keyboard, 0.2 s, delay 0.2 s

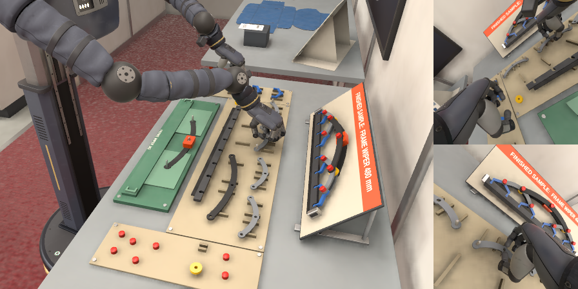R 162 645 928, 0 100 0, 97 0 -23, 4, tips 18 33 107, 18 59 108, 6 43 69, -10 40 61, -21 40 55. L 63 588 1202, 0 100 0, -97 0 23, 13, tips 18 -27 106, 17 -67 108, 6 -43 74, -10 -40 66, -22 -39 59. Camera 658, 1 58 81, 100 -2 0

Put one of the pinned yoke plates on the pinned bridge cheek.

R> a45 r11 s20 x3 middle 0 0 -2 ring 0 1 -2 little 0 0 -1
